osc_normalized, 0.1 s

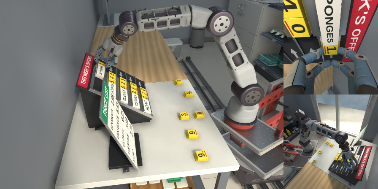R 950 -373 204, 37 -52 -77, 75 -32 57, 31, tips 18 -23 146, 18 24 146, -18 7 141, -18 -7 141. Base. Camera 1222 576 629, -38 -75 -55, -88 47 -4

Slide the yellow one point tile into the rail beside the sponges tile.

[0.018, 0.046, 0.006, 0.000, 0.000, 0.000, 0.75, 0.000, 0.000, 0.000, 0.000, 0.000, 0.000, 0.000, 0.000, 0.000, 0.000, 0.000, 0.000, 0.000, 0.000, 0.000]
